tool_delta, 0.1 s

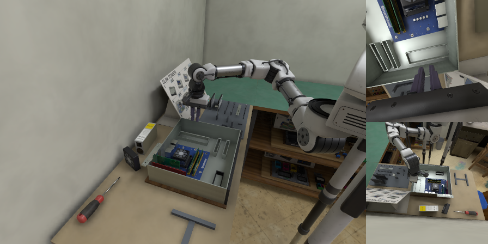R 58 503 772, 0 100 0, -93 0 36, 13. Base. Camera 623, 0 56 83, 100 0 0

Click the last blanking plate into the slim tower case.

R448484500500500500500 B500500500
